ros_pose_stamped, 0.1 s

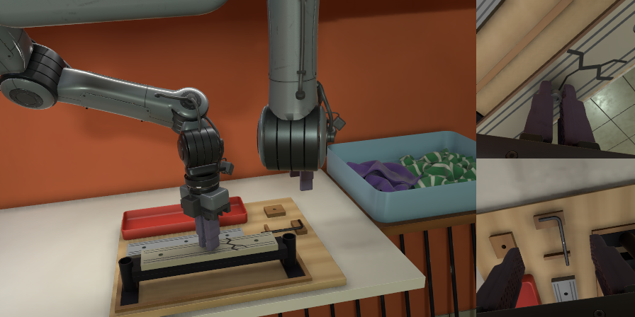R 324 -341 163, 0 0 -100, -100 0 0, 72. L 196 -102 107, 0 -1 -100, -79 -61 1, 12. Base. Camera -605 -45 590, 92 -15 -36, -18 -98 -6
right_pose: {position: {x: 0.3245, y: -0.3409, z: 0.1629}, orientation: {x: -0.706, y: 0.708, z: -0.001, w: 0.002}}
right_gripper: {position: 0.0720}
left_pose: {position: {x: 0.1963, y: -0.1023, z: 0.1067}, orientation: {x: 0.897, y: -0.441, z: 0.002, w: 0.004}}
left_gripper: {position: 0.0121}
base: {forward: 0.0000, left: 0.0000, turn_left: 0.000}

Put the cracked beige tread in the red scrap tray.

left_pose: {position: {x: 0.1964, y: -0.1023, z: 0.1067}, orientation: {x: 0.922, y: -0.387, z: 0.002, w: 0.004}}
left_gripper: {position: 0.0000}
